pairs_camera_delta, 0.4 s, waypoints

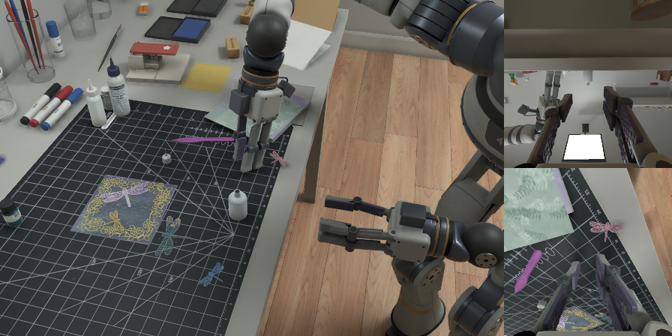R -11 -23 953, -16 84 52, 63 49 -61, 27. L 130 79 817, -97 -17 19, -26 65 -72, 52. Camera 648, 0 -74 -67

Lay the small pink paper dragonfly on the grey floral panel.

R: position x=+5 y=-3 z=+4 rotation rx=+0.5 ry=+0.4 rz=+0.3 | L: position x=+0 y=+0 z=+0
